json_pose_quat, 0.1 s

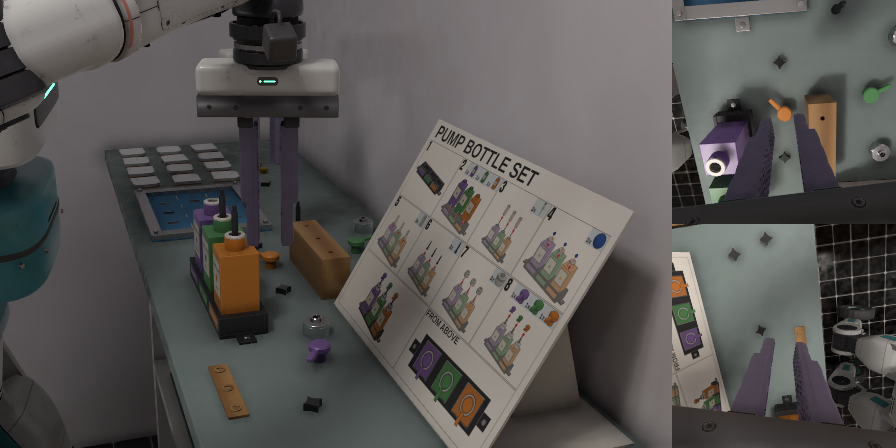R 390 -320 229, 0 0 -100, -99 14 0, 21. L 437 170 175, 0 0 -100, 98 22 0, 23. Base. Camera 307 -1092 509, 18 93 -33, 98 -18 2
{"right": {"position": [0.390, -0.320, 0.229], "rotation": [0.000, -0.657, 0.754, -0.001], "gripper": 0.021}, "left": {"position": [0.437, 0.170, 0.175], "rotation": [0.000, 0.624, 0.781, -0.002], "gripper": 0.023}, "base": [0.000, 0.000, 0.000]}

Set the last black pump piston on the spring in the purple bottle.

{"left": {"position": [0.459, 0.214, 0.161], "rotation": [0.000, 0.624, 0.781, 0.001]}}
